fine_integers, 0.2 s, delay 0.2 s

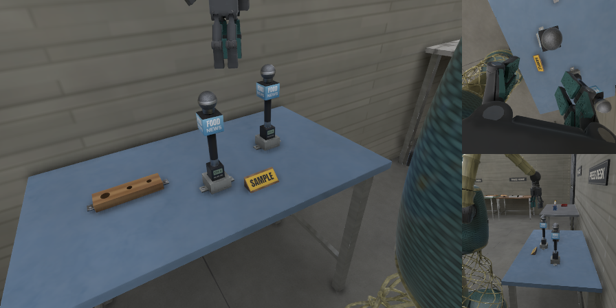R 601 -21 388, 2 -1 -100, 55 -83 2, 74. Base. Camera 167 455 526, 58 -62 -53, -75 -66 -6
60059,-2101,38750,29955,9073,211,7406,0,0,0

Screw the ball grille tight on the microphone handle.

59873,-2200,38859,29948,9114,95,7408,-10,1,0
